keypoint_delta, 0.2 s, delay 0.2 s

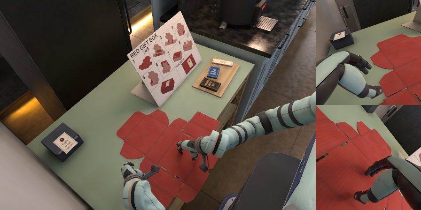R 60 831 398, 0 100 1, -81 0 59, 46, tips 13 12 105, 18 65 105, 4 75 105. L -131 779 319, 28 87 41, 85 -2 -53, 42, tips 13 -13 104, 17 -70 105, 4 -66 105. Base. Camera 853, -6 78 62, 100 7 0

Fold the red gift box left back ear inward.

R504513497488502508497498501t500502500i500499500m500493500 L476512490510472544516470535t499500500i500504500m500501500
